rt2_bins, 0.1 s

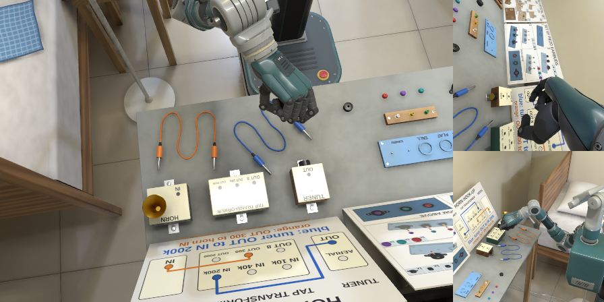R 545 -226 175, 49 -15 -86, 58 79 19, 16, tips 17 25 106, 17 68 108, 6 44 74, -10 40 66, -22 39 60. Camera 784 -353 835, -28 1 -96, 16 99 -3

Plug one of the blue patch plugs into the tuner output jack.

0 126 136 118 118 129 159 213 128 128 128 128 128 128 128 128 128 128 128 128 128 128 128
